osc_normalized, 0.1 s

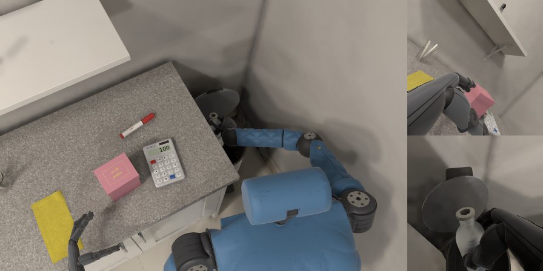R 682 -1 503, 21 42 -88, 63 -75 -21, 59, tips 17 10 124, 27 86 125, 6 84 125, -15 78 121. L 268 482 976, 45 -89 -11, -89 -44 -12, 96, tips 17 13 122, 29 -106 123, 6 -107 125, -18 -107 121. Camera 26 297 2154, 36 -13 -92, -26 -96 4

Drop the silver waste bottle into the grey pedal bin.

[-0.019, -0.022, -0.141, 0.000, -0.060, 0.040, 0.08, 0.000, 0.000, 0.000, 0.000, 0.000, 0.000, 0.000, 0.000, 0.000, 0.000, 0.000, 0.000, 0.000, 0.000, 0.000, 0.000, 0.000, 0.000, -1.00, 0.000, 0.000, 0.000, 0.000, 0.000, 0.000, 0.000, 0.000, 0.000, 0.000, 0.000, 0.000]
